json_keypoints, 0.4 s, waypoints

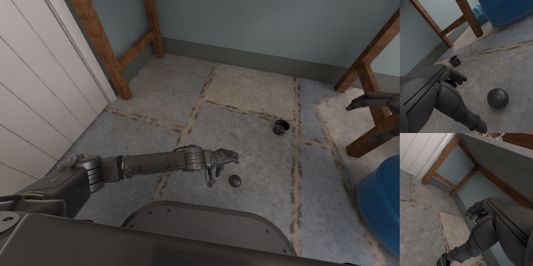R 420 -331 417, 31 26 -91, 70 59 41, 70, tips 13 -2 104, 18 80 105, 3 81 105, -10 81 102, -23 81 89. L 397 -58 114, 1 -23 -97, -65 74 -18, 81, tips 13 8 104, 18 -86 105, 3 -87 106, -11 -88 102, -23 -87 86. Base. Head 8 55. Camera 124 9 725, 57 8 -82, 14 -99 0
{"right": {"points": [383.0, -362.8, 526.3, 388.8, -357.7, 398.3, 451.9, -304.7, 435.2], "thumb": [13.0, -2.3, 104.2], "index": [17.8, 80.2, 105.2], "middle": [3.2, 81.0, 105.3], "ring": [-10.2, 81.1, 102.2], "little": [-22.9, 80.7, 89.5]}, "left": {"points": [395.6, -30.5, 230.6, 364.6, -20.4, 104.6, 429.7, -94.9, 122.8], "thumb": [12.5, 8.4, 103.8], "index": [17.6, -85.5, 105.4], "middle": [3.4, -87.4, 105.5], "ring": [-10.8, -88.3, 102.3], "little": [-23.4, -86.8, 86.3]}, "base": [0.0, 0.0, 0.000], "head": [0.140, 0.960]}

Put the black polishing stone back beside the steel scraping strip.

{"right": {"points": [382.9, -362.6, 526.4, 388.8, -357.6, 398.5, 451.8, -304.7, 435.2], "thumb": [13.0, -2.5, 104.2], "index": [17.9, 80.7, 105.0], "middle": [3.2, 81.4, 105.3], "ring": [-10.2, 81.8, 102.3], "little": [-22.8, 81.1, 89.7]}, "left": {"points": [407.6, 68.8, 297.0, 393.1, 72.8, 167.7, 464.5, 8.2, 196.9], "thumb": [12.6, 8.7, 104.3], "index": [17.6, -87.4, 105.4], "middle": [3.4, -87.6, 105.5], "ring": [-10.8, -88.5, 102.3], "little": [-23.3, -86.5, 86.0]}, "base": [-0.1, 0.1, 0.000], "head": [0.139, 0.959]}
